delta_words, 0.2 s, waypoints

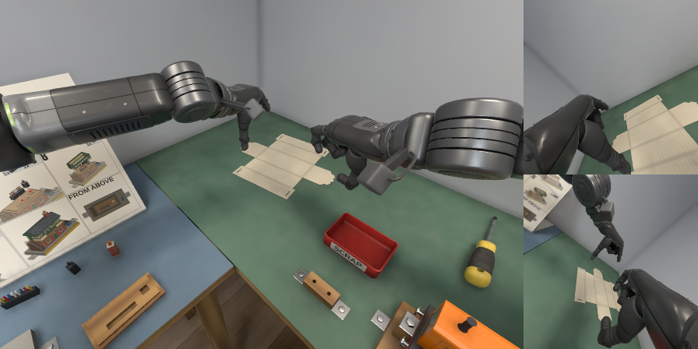R 119 278 356, -13 92 36, -50 -37 78, 33, tips 16 14 109, 16 80 110, 6 44 74, -10 40 66, -21 39 60. L -16 278 511, 20 91 36, -44 41 -80, 72, tips 15 12 123, 15 -106 124, 6 -44 74, -10 -40 67, -21 -39 60. Base. Head 4 30. Camera 409, -1 64 77, 100 1 0

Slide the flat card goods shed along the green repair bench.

R down 1 away 1 tipaway 0 close 1t500500500i500500500m500500500r500500500l499500500 L right 3 down 6 away 2 tipnear 1 cw 1 tipleft 1t500500500i500500500m500500500r500500500l500500500 B500500500 E500499
